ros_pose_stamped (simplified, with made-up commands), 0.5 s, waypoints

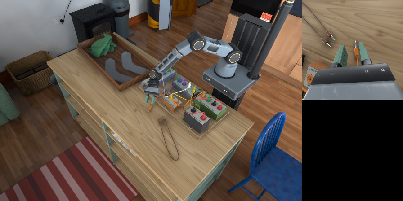R 652 -170 76, 59 39 -70, 45 -89 -11, 34. Base. Camera 1293 561 1171, -45 -50 -74, -75 66 1
pose: {position: {x: 0.6518, y: -0.1703, z: 0.0760}, orientation: {x: -0.903, y: -0.193, z: -0.358, w: 0.140}}
gripper: {position: 0.0337}
base: {forward: 0.0000, left: 0.0000, turn_left: 0.000}

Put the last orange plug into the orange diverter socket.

pose: {position: {x: 0.6516, y: -0.1702, z: 0.0351}, orientation: {x: -0.902, y: -0.194, z: -0.358, w: 0.140}}
gripper: {position: 0.0259}
